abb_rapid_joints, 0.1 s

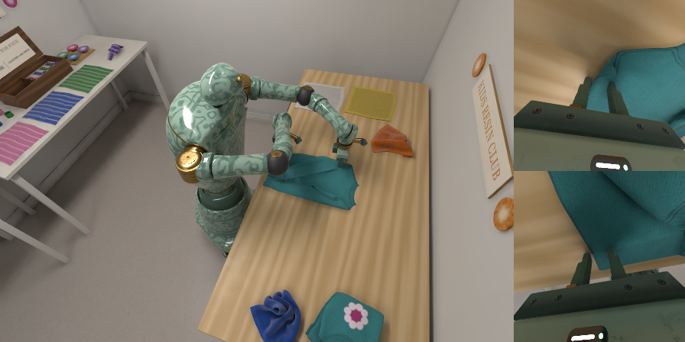R joints 103 -15 -103 94 -119 92 -99, 336 141 818, 0 1 -100, 0 -100 -1, 30. L joints 88 24 -77 71 110 -111 88, 617 159 818, 1 0 -100, 11 -99 0, 30. Torso joints 220. Base. Camera 612 -736 1894, -27 54 -80, 94 34 -8
T_ROB_R: MoveAbsJ [103.2,-14.6,-102.5,94.1,-118.9,92.3,-98.6], vmax, fine, tool0;
T_ROB_R: g_MoveTo 30.0;
T_ROB_L: MoveAbsJ [88.3,24.1,-77.0,71.3,110.3,-111.3,87.7], vmax, fine, tool0;
T_ROB_L: g_MoveTo 30.0;
Set_torso [219.7];
Set_base [0.0,0.0,0.0];

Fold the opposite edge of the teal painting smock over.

T_ROB_R: MoveAbsJ [103.0,-14.8,-102.8,93.8,-119.0,92.1,-98.6], vmax, fine, tool0;
T_ROB_L: MoveAbsJ [88.0,24.0,-77.0,71.1,110.0,-111.0,87.5], vmax, fine, tool0;
Set_base [0.0,0.1,0.0];
